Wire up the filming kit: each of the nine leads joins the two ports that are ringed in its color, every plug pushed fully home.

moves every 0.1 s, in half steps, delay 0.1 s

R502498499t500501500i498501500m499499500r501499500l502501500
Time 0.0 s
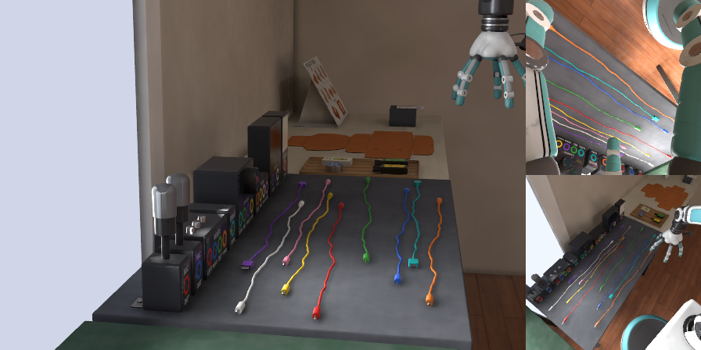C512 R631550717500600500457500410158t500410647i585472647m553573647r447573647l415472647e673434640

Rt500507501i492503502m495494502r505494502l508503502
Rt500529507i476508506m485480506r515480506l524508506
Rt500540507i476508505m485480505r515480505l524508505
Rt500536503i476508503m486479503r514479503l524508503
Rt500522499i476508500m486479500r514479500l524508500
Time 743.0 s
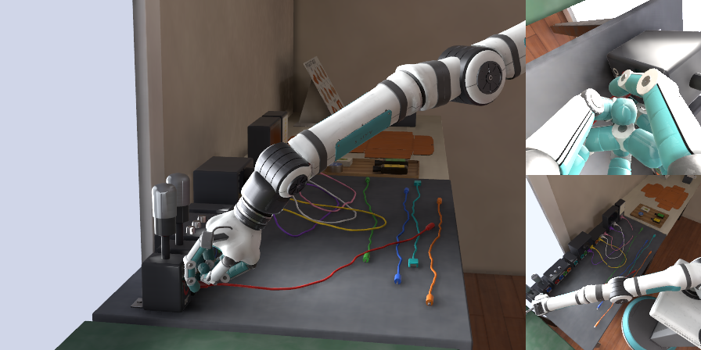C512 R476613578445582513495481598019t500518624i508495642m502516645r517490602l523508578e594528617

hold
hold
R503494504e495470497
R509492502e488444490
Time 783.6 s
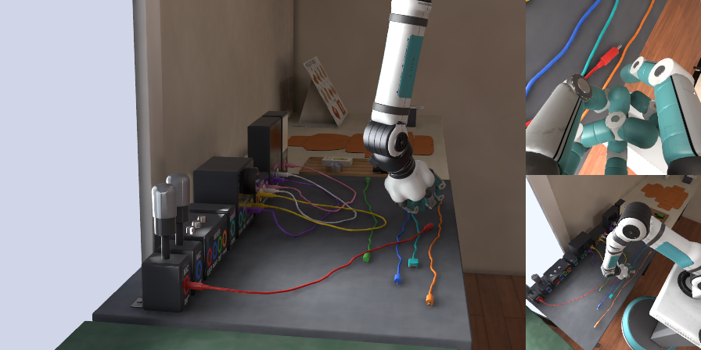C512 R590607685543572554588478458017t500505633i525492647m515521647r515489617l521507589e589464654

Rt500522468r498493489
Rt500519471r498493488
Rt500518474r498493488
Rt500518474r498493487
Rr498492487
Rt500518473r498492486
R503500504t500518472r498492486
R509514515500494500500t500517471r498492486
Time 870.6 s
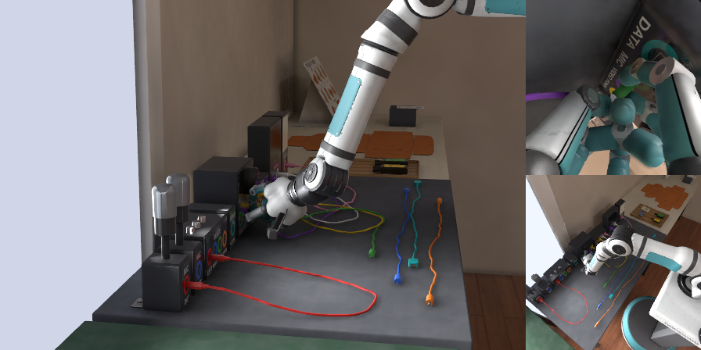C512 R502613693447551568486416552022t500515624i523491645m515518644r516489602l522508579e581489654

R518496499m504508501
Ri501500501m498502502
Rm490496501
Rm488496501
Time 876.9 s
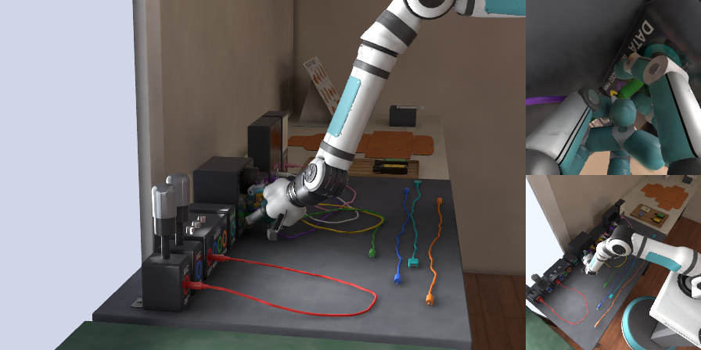C512 R500614693446551567485416551028t500516622i522485647m517525647r516488600l523508577e581492654

Rm488505501
R503492506m485501500r496495493
R516488497m484498498
R526482487m485497496
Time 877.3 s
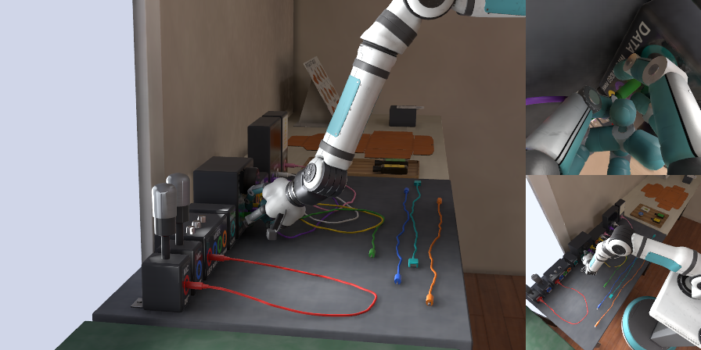C512 R500613693446551568484415551026t500516621i522485647m511524649r516488600l523508577e581490653

R532472484496500503500m493497495
R535470483499498504500i501502500m507497498
R534470487499498506500i502505500m513499501
R529474492501496504500i503505499m513501502
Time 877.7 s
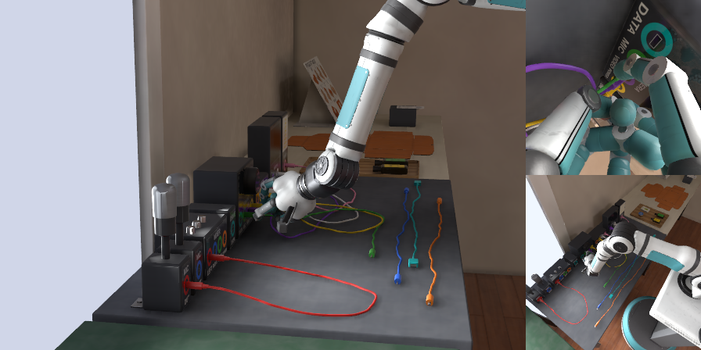C512 R506609690445550567486416552022t500516622i522485647m501520645r517488600l523508577e582484652

R518484499500498502500i502504499m508501501
R508494500i502502500m504501500
Rm502501500
Ri501501500
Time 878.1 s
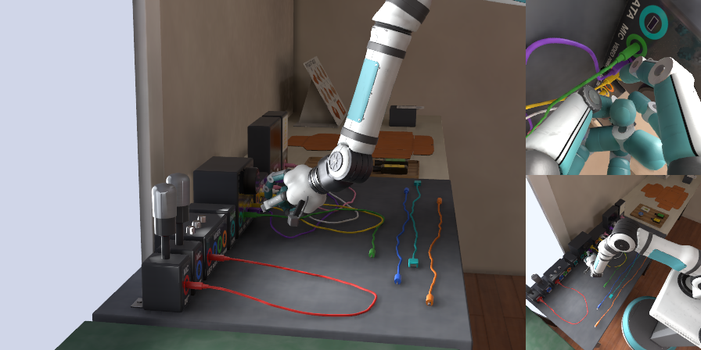C512 R509605689443549566487415552025t500516621i524491646m514521646r517488600l523508577e583480651

Rt500499503r494497509
Rt500477520r492500513
Rt500480513r492500513
Rt500483507r494502512
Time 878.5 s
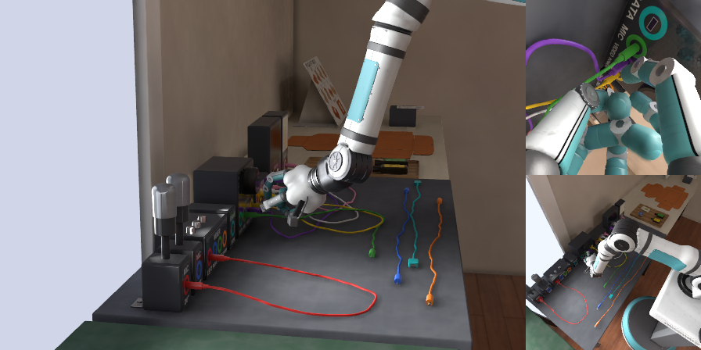C512 R509605688443549566487415551015t500504635i525492647m515522647r511488611l522507586e583480651

Rt500483504r498502508
Rt500487503r499502508
Rt500492501r499502507
Rr498502507
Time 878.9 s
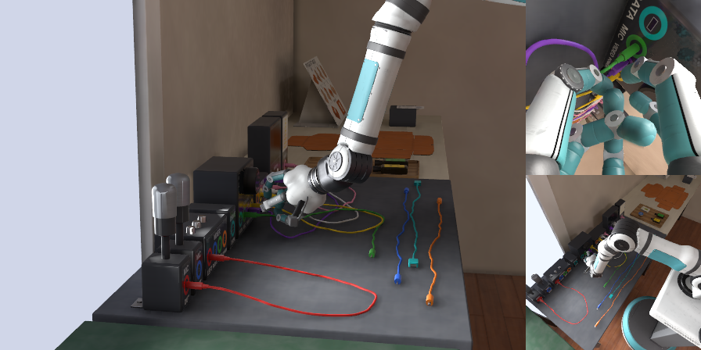C512 R509605688443549566487415551020t500484640i525492647m515522647r507491624l520507593e583480651

Rr498503507
Rt500497502
Rt500492506
Rt500493506
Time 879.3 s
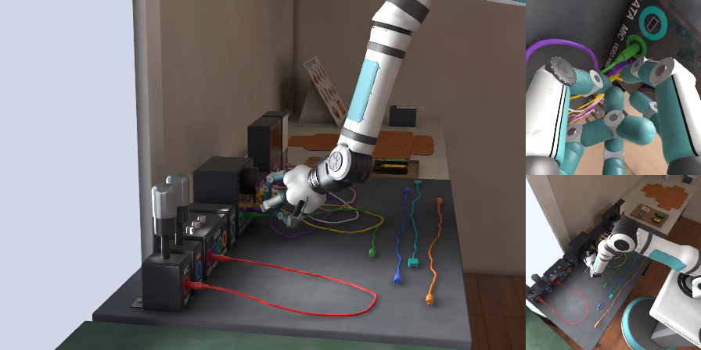C512 R509605688443549566487415551020t500482641i525492647m515522647r506493630l520507593e583480651

hold
hold
R508498500498494500500
R516496497494488501500
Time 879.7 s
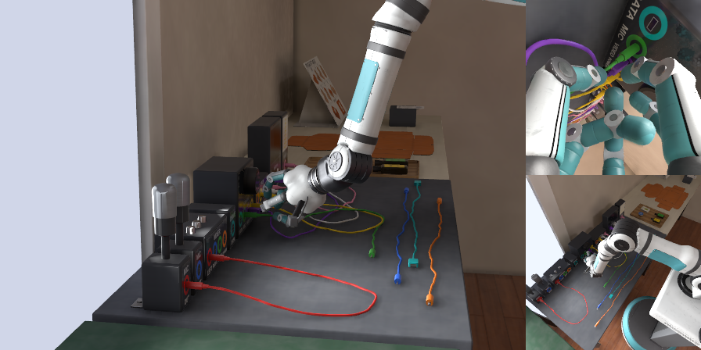C512 R510606688442549565486416552024t500476646i525492647m515522647r505493631l520507593e583479651

R525496493490482502500
R533496490486476503500
R539496489484470501500
R541496488482468501500
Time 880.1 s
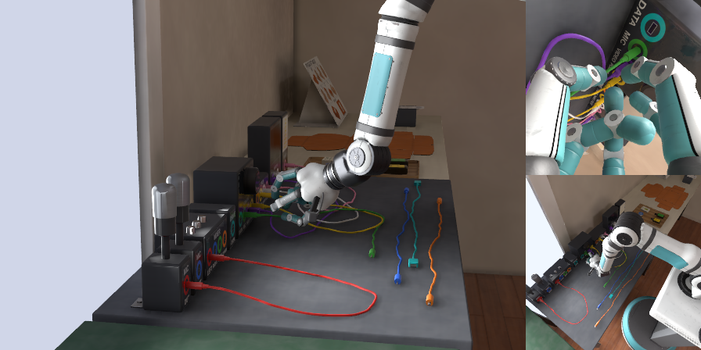C512 R515605686433553552479419555024t500476646i525492647m515522647r505493631l520507593e585475654

R541496488482466499500
R538496487481466497500
R538496485481466497500
R538496485483466497500
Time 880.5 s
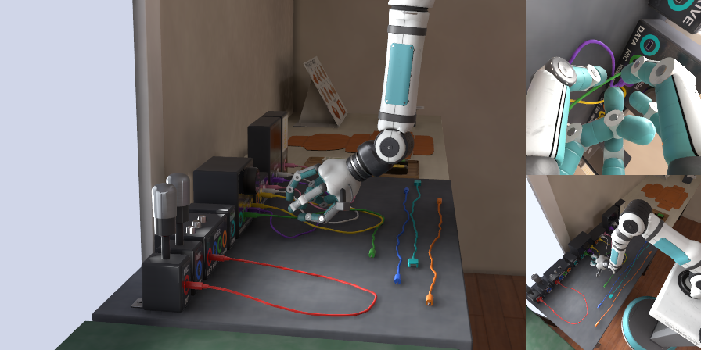C512 R524605681423560523462429559024t500476646i525492647m515522647r505493631l520507593e588466666

R538496487483466495500
R538496487482466493500
R538498487484466493500
R536500485484466493500
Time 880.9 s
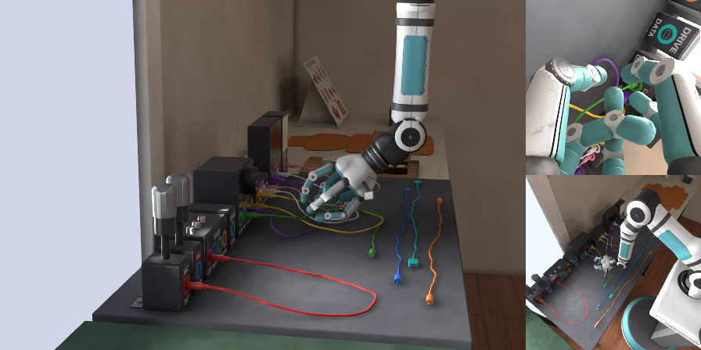C512 R532605677424565496444438555024t500476646i525492647m515522647r505493631l520507593e591463677

R534500485484464491500
R534500485484464489500
R536500485486466488500
R534500485486466488500
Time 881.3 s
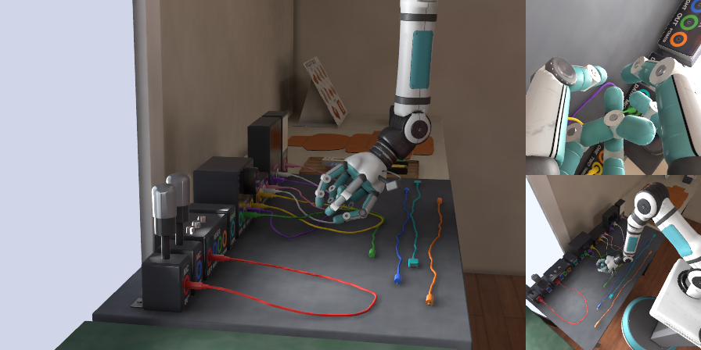C512 R540605672434569470427449546024t500476646i525492647m515522647r505493631l520507593e595461686

R534502484488466488500
R534502484490466488500
R534504484489466486500
R534504484489464484500
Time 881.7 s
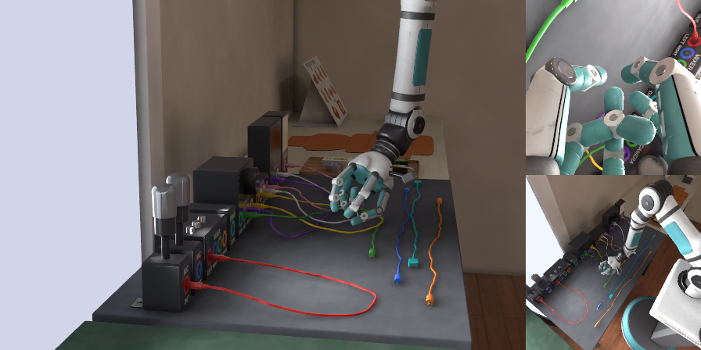C512 R547606668450571450413460530024t500476646i525492647m515522647r505493631l520507593e597462692

R533504482491464483500
R533504482493466485500
R533504480493468485500
R529502482493472485500
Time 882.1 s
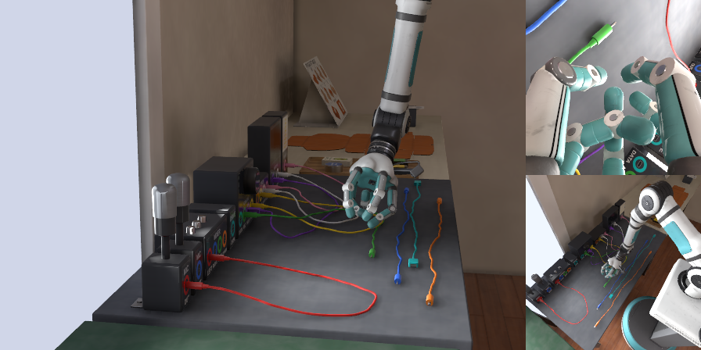C512 R555607664473572436404472509024t500476646i525492647m515522647r505493631l520507593e596464693

R522500488496478489500
R517500491499484492500
hold
hold
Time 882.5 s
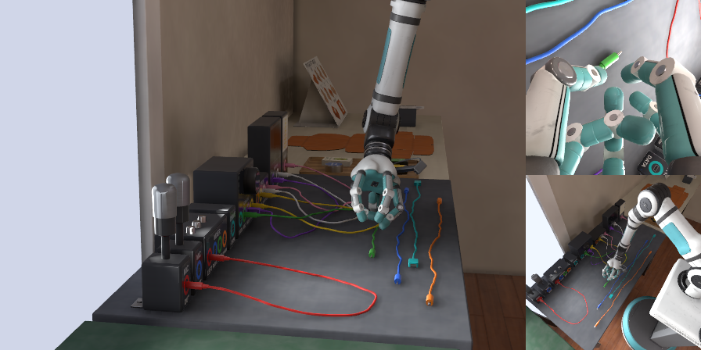C512 R558608661486572432402478498024t500476646i525492647m515522647r505493631l520507593e595465692

hold
Rt500510500r503495490
Rt500523494r506490486
Rt500531481r507490484
Rt500533470r505493486
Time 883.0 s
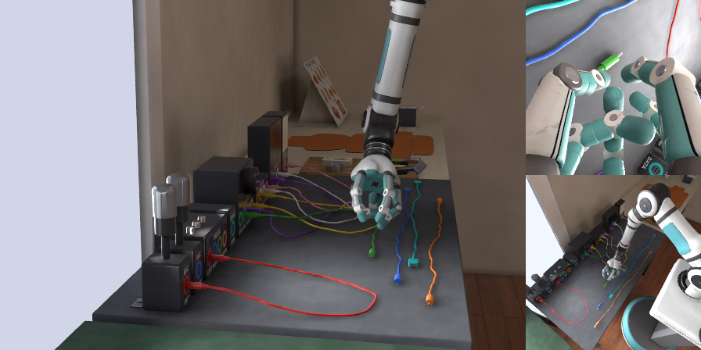C512 R558608661486572432402478498018t500491644i525492647m515522647r509488622l520506593e595465692

Rt500529468r502495488
Rt500524472r500494489
Rt500522469r499494488
Rt500520470r499494487
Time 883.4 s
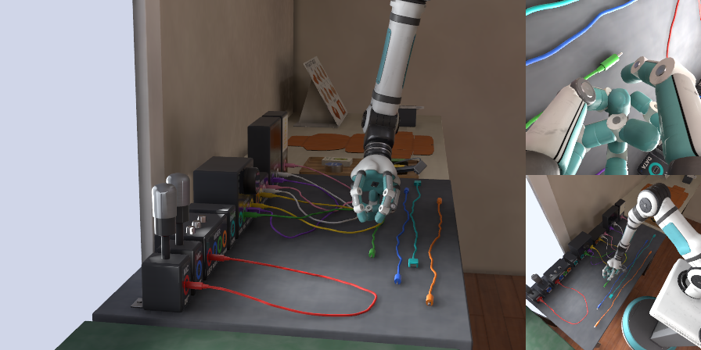C512 R558608661486572432402478498019t500508630i525492647m515522647r514488614l521507588e595465692

Rt500519473r499494487
Rr499493486
Rr499493486
Rt500518472r499493485
R504500497
R502512487r499493485
R499528476498498500500t500517475r499493485
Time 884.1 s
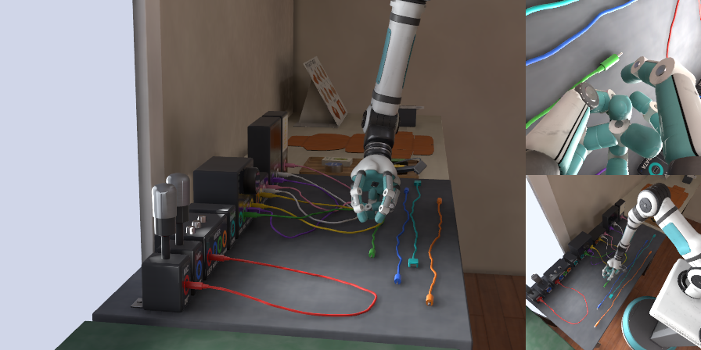C512 R558608661486572432402478498020t500511628i525492647m515522647r513490608l521508584e595465692

R498538468
R498542468500498500500
R499538476t500517474
R499534484t500516473
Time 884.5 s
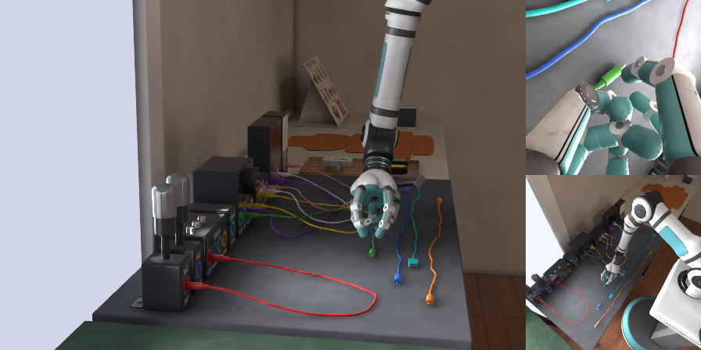C512 R558617654487572431402479496020t500512628i525492647m515522647r513491607l521508583e590474688

R501530494t500516472
R504524499t500516473
R502512502t500516475
hold
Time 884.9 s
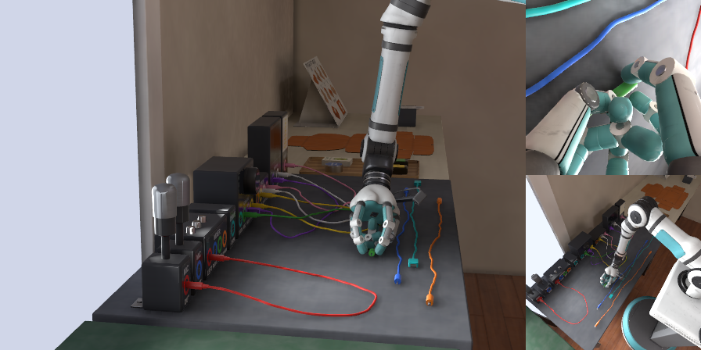C512 R558623653487572431402478496021t500512626i525492647m515522647r514490606l522508582e588478688

hold
hold
Rt500516474i490503500m494492500
R502502498498500500500t500516473
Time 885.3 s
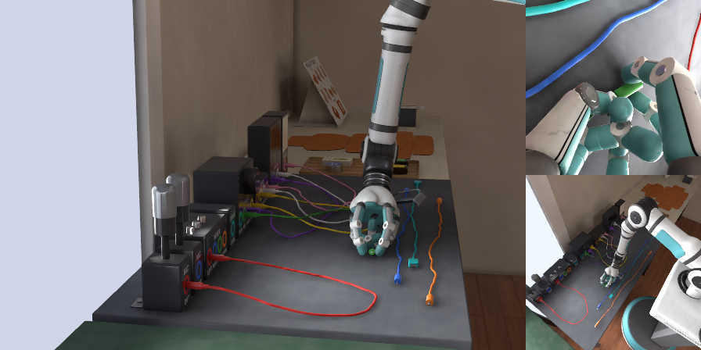C512 R558623653487572432402478496021t500512627i525492647m515522647r514491606l522508582e588479688

hold
R504504499t500516476i488504498m495491498
Ri487505496m493488496
Ri485506495m493487496
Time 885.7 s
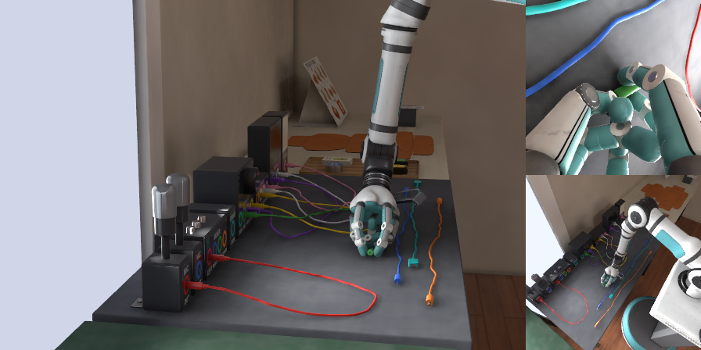C512 R558622653487571430403478497017t500512627i520494649m512517649r514491606l522508582e588479689

Rt500516475i482507491m492484493
Rt500516474i481508489m491482490
Rt500516473i483508490m492482489
R504508499
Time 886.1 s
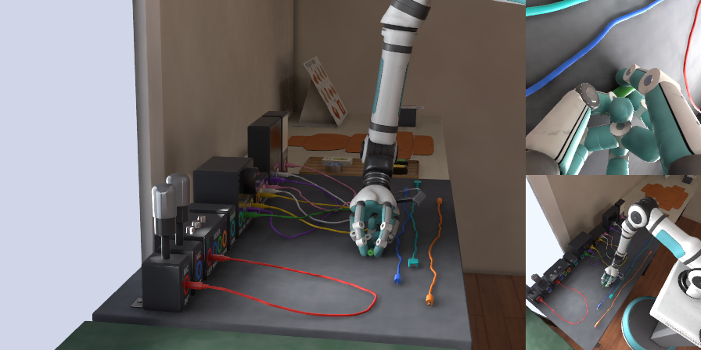C512 R557622653486570430403478497016t500512627i518493649m510516649r514491606l522508582e588479689

hold
hold
hold
hold
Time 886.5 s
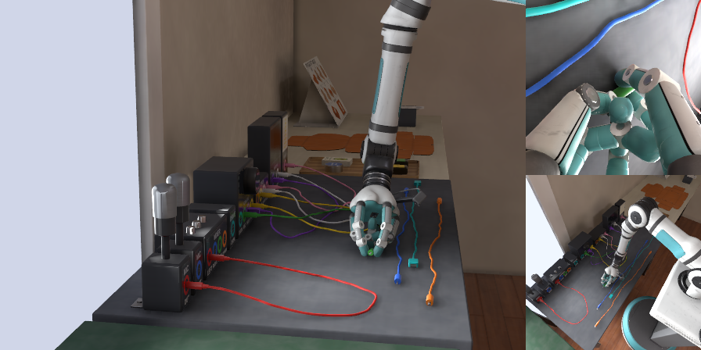C512 R557622653486570430403478497015t500512627i517493649m509515648r514490606l522508582e588479689

R504506501
R504504501
R504500501
R504494501
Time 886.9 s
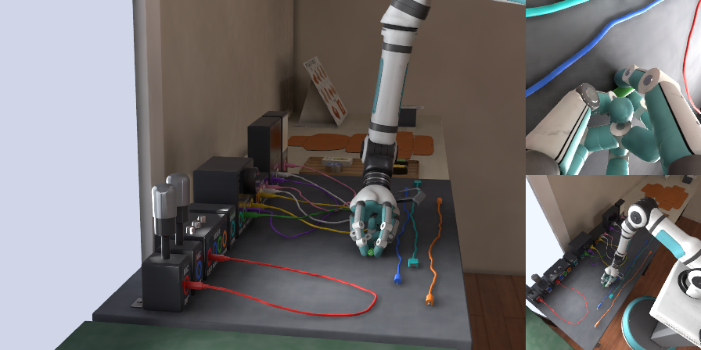C512 R557622653487570430403478497015t500512626i516493648m509514648r514490605l522508582e588478688

R503488504
R502486502
R502488502
hold
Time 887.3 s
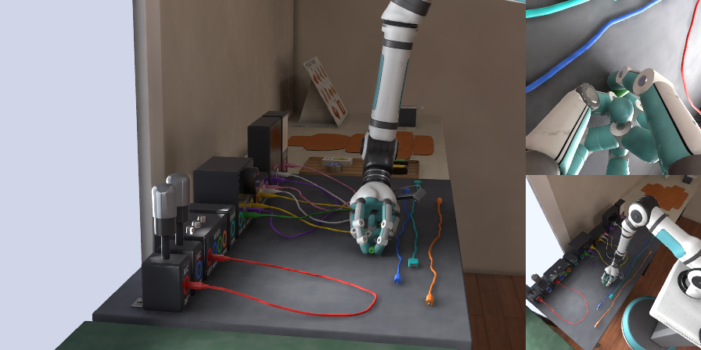C512 R558620653487571431402478497012t500513626i510490646m504512645r514490605l522508582e589476688

hold
R502498500
hold
hold
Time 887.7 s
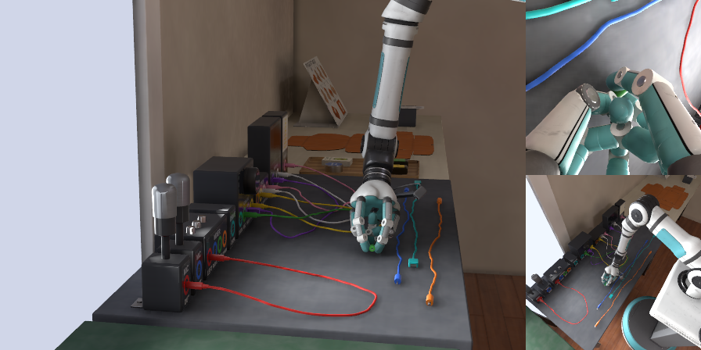C512 R558619653487571431402478496012t500513626i509490646m504512645r514490605l522508582e589476688

hold
hold
R497492482500502500500
R493484465500506500500
